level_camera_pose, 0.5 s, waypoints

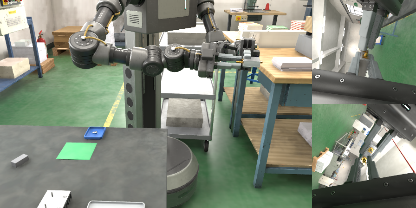R 265 233 850, 96 0 -26, 19 -69 70, 16. L 299 232 860, -26 0 -97, 0 100 0, 19. Camera 468, 0 41 91, 100 0 0
R566558463596500474519431570016 L575558465474500403500600500019

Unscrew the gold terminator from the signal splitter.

R566558462597499474505402520016 L575558465474500403501600500000
